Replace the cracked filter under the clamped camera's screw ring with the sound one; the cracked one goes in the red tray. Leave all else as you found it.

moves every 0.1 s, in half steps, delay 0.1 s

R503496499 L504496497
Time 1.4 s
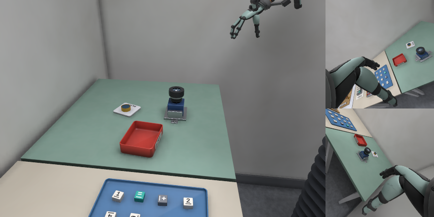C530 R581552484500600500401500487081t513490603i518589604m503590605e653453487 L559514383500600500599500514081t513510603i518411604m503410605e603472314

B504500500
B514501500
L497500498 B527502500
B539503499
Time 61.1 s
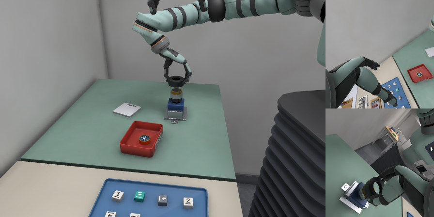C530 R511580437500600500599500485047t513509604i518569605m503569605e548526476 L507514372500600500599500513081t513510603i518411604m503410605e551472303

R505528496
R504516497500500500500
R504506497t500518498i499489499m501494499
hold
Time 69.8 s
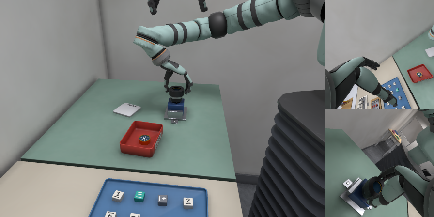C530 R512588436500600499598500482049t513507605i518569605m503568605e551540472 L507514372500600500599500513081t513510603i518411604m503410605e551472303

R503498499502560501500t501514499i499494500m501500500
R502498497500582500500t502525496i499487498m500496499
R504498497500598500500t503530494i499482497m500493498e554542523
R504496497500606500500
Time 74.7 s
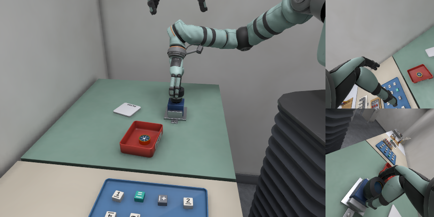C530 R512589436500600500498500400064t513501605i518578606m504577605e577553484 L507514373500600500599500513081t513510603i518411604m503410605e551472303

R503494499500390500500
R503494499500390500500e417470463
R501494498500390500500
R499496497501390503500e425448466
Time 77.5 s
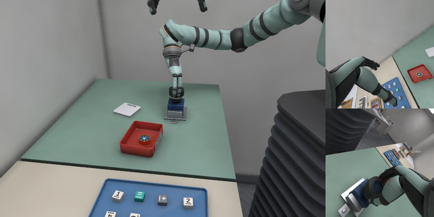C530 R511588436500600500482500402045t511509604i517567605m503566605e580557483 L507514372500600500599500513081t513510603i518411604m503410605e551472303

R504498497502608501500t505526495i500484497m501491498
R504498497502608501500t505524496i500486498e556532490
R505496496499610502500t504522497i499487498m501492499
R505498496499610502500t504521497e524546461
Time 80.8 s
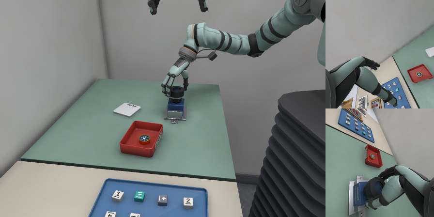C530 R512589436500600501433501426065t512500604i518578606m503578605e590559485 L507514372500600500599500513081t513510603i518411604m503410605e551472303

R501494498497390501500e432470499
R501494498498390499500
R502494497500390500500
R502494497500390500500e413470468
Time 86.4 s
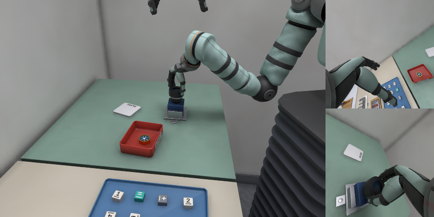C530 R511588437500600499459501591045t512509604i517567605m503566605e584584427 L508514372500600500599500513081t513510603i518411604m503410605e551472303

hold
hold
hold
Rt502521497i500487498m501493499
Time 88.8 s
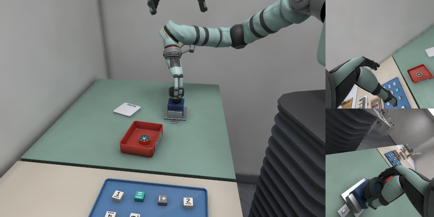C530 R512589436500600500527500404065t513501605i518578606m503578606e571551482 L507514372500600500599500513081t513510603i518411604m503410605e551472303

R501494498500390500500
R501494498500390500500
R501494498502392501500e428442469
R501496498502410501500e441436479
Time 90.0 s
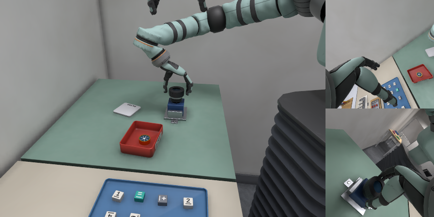C530 R512588436500600500599500487065t513501605i518578606m503578606e549535473 L507514372500600500599500513081t513510603i518411604m503410605e551472303

Ri500501500e506530490
Rt500506500i500495500m500494500
R501496498500502500500t500512500i500490500m500489500e502514492
R501496498500516500500i500490500m500488500
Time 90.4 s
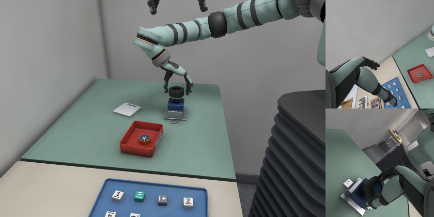C530 R512588436500600500599500486055t513505605i518573606m504573606e550540472 L507514372500600500599500513081t513510603i518411604m503410605e551472303

R504498497500536500500t500509500i500491500m500495500
R504498497500560500500t501500500i500500499
R504498497500584500500t501512499i500494499m500497499e542536519
R504498497500602500500t502524496i499487498m500493498
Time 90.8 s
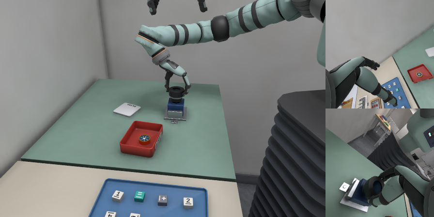C530 R512589436500600500577500437048t512507605i518568605m503567605e557545475 L507514372500600500599500513081t513510603i518411604m503410605e551472303

R504496497500610500500t503532493i499482497m500490497
R504496497500612500500e579546527
R504496497499612502500t504532493i500481497m500489498
R504496497501612503500
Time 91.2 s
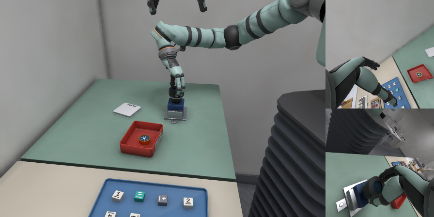C530 R511589436500600500513500401046t511509604i518568605m503567605e574554482 L507514373500600500599500513081t513510603i518411604m503410605e551472303

R503496495502612501500m501489498e581536511
R502498497500614500500t505530494i499482497m501490498
R504498497499614502500t505528494i499484497m501491498e565534495
R505498496499612502500t505526495i499485498e550540480
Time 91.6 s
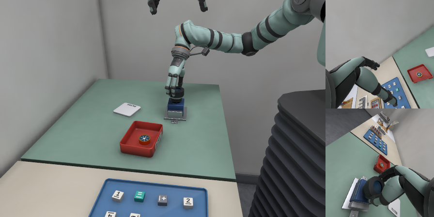C530 R511589437500600501432501427046t511509605i518568605m503566605e590561483 L507514372500600500599500513081t513510603i518411604m503410605e551472303

R503498495499612502500t505524496i499486498m500492498e529546464
R503498495502612501500e509552446
R503498495502612501500t504524496
R503498495502614501500i499486498e478566392
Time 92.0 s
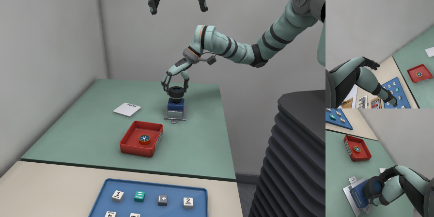C530 R511589437500600500400500504046t511509605i518568605m503567605e593572472 L507514373500600500599500513081t513510603i518411604m503410605e551472303

R502496497502614501500t505524496
R502496497502590501500t506525496i499485498
R501496498500496500500t508526495m500491498
Rt511526495m500490498
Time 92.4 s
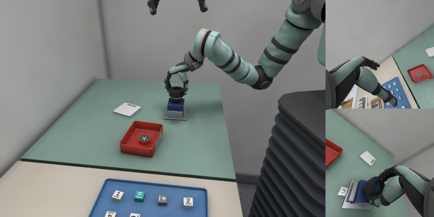C530 R511589437500600500413500549046t509508604i518567605m503567605e590580456 L507514372500600500599500513081t513510603i518411604m503410605e551472303

R503498502500486500500
Rt505526495m501492498
hold
hold
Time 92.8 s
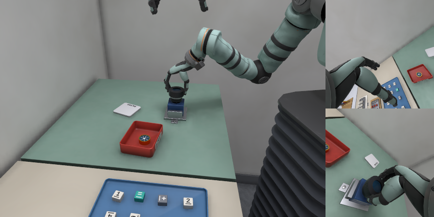C530 R511589437500600499410500543046t514508605i518568605m503566605e591579458 L507514372500600500599500513081t513510603i518411604m503410605e551472303

R500496496500508500500
R500496496503520499500t503526495i499484497
R502498497503526499500
R502498497502528501500
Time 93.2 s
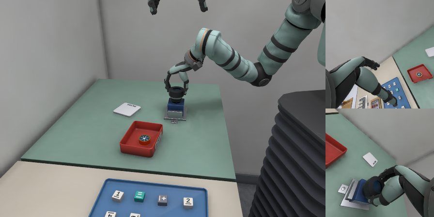C530 R511589437500600500417500556046t509509604i519568605m504567605e590581453 L507514372500600500599500513081t513510603i518411604m503410605e551472303

R504496497500522500500
R503496499500490500500t510526495m500490498
hold
Rt511527495
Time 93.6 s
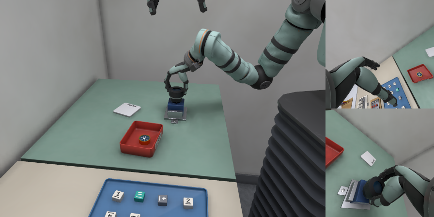C530 R511589437500600500416500554046t510509604i519568605m503567605e590581452 L507514372500600500599500513081t513510603i518411604m503410605e551472303

hold
hold
R501496498500500500500t505514499i499492499m500495499
Rt501500500i500500501m500499500
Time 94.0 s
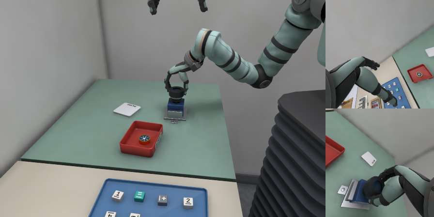C530 R511589437500600500415500553047t511508604i519568605m504567605e590581453 L507514372500600500599500513081t513510603i518411604m503410605e551472303

Rt500499500i500501500m500501500
Rt500499500i500502500m500502500
R504484497500502500500t500499500i500502500m500502500
R503468499t501498500i500503500m500503500
R502456501t502493500i500507500m500508500
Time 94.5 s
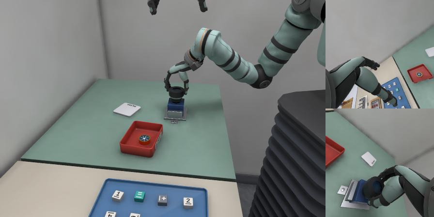C530 R511587437500600500416500554052t510506604i519571606m503569605e588582450 L507514372500600500599500513081t513510603i518411604m503410605e551472303

R501448503t502489500i499512500m500513500e472500468
R500448509t502486499i499512500m500516500e468498471
R499452518t501489499i499509500m500513500e471498475
R500458525i500507499e472496480
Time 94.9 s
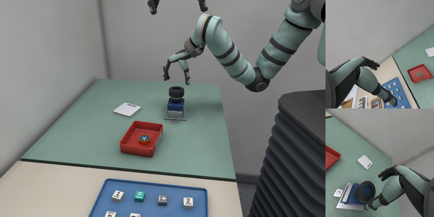C530 R511576439500600500416500554079t512493604i518584606m503584606e582582443 L507514372500600500599500513081t513510603i518411604m503410605e551472303

R499460531e473492487
R497460539i500503499e469490490
R495458543e465488492
R497464535e471488495
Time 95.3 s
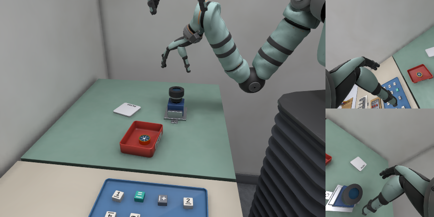C530 R510568447500600500416500554081t512489603i518589604m503589606e576580441 L507514372500600500599500513081t513510603i518411604m503410605e551472303

R498474524
R500484512
hold
hold
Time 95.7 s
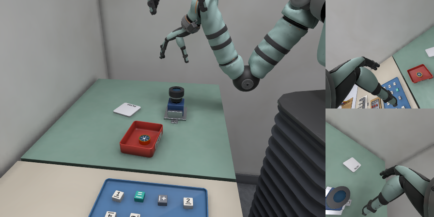C530 R509564452500600500416500554081t512489603i518589604m503589606e573578440 L507514372500600500599500513081t513510603i518411604m503410605e551472303

hold
hold
hold
hold
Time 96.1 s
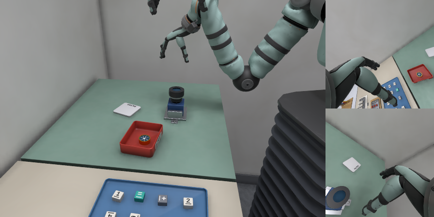C530 R509564452500600500416500554081t512489603i518589604m503589606e573578440 L507514372500600500599500513081t513510603i518411604m503410605e551472303

hold
hold
hold
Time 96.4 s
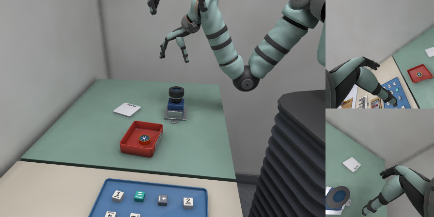C530 R509564452500600500416500554081t512489603i518589604m503589606e573578440 L507514372500600500599500513081t513510603i518411604m503410605e551472303

hold
hold
hold
hold
hold
hold
hold
hold
hold
hold
R503496499
done
